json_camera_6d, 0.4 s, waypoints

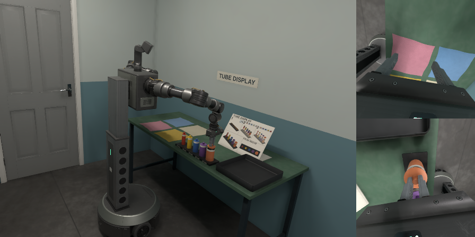R 245 190 1789, -8 95 30, -70 16 -69, 14. L -268 -177 2549, -7 95 29, 81 -12 58, 88. Base. Camera 1636, 7 -95 -30
{"right": {"position": [0.245, 0.190, 1.789], "rotation": [0.708, 0.262, -0.656, -0.702, 0.160, -0.694], "gripper": 0.014}, "left": {"position": [-0.268, -0.177, 2.549], "rotation": [-0.589, -0.278, 0.759, 0.805, -0.120, 0.581], "gripper": 0.088}, "base": [0.000, 0.000, 0.000]}

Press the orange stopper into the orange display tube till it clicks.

{"right": {"position": [0.242, 0.198, 1.792], "rotation": [0.714, 0.261, -0.650, -0.696, 0.160, -0.700], "gripper": 0.009}, "left": {"position": [-0.268, -0.177, 2.549], "rotation": [-0.589, -0.277, 0.759, 0.805, -0.121, 0.581], "gripper": 0.088}, "base": [0.000, 0.000, -0.001]}
